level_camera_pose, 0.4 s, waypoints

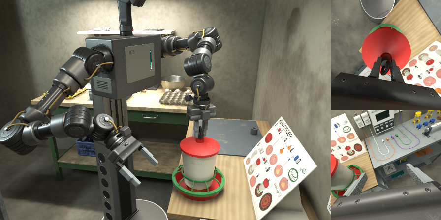R -70 465 652, 71 62 -33, -42 0 -91, 110. L 139 447 886, 0 100 -1, 94 1 34, 25. Base. Camera 713, 0 36 93, 100 1 0
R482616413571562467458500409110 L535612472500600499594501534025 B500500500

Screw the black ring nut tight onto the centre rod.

L535613471500600499591500458017
